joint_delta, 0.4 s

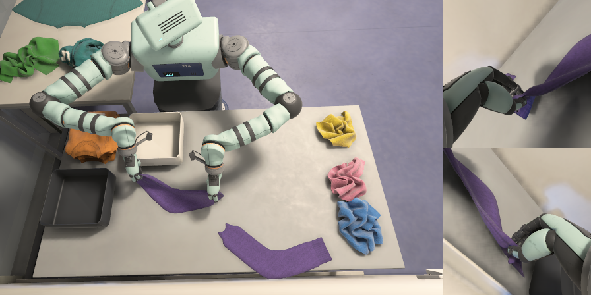R joints 96 71 -74 126 82 -92 110, 546 -158 825, 0 0 -100, 100 0 0, 0, tips 13 35 103, 18 47 105, 4 47 105. L joints 101 59 -78 105 79 -85 102, 630 122 825, 3 0 -100, -100 0 -3, 1, tips 14 -36 103, 18 -49 104, 3 -51 105. Torso joints 105. Base. Camera 901 174 1797, -42 -2 -91, 3 100 -3

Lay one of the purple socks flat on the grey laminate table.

R504493498498503492506500t502511496i499491496m499497499 L495507502503497508496499t501490496i500508497m500503498 B500532500
